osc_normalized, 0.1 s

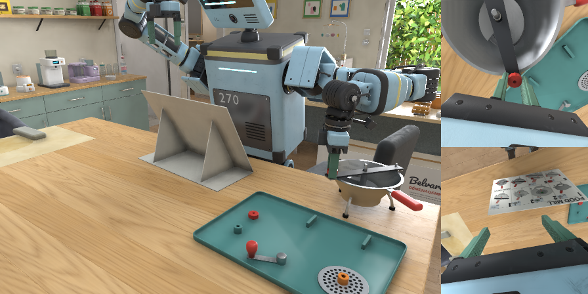R 333 -152 442, 0 0 -100, 0 100 0, 110. L 318 454 122, -1 0 -100, 90 43 0, 26. Base. Camera 1164 715 498, -75 -57 -35, -60 80 0

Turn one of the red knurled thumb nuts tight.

[0.000, 0.000, 0.000, 0.000, 0.000, 0.000, -1.00, 0.001, -0.002, 0.000, -0.004, 0.004, -0.002, 0.70, 0.000, 0.000, 0.000]
